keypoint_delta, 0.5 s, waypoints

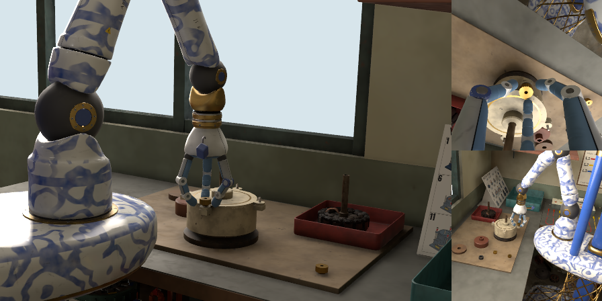R -32 354 1332, 0 100 0, -84 0 55, 37, tips 0 -26 147, 22 13 146, -24 16 147. Base. Camera 473, 1 19 98, 100 -3 0

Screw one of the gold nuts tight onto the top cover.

R500499499496501504505501497t500501500i499499500m502496499 B500500500
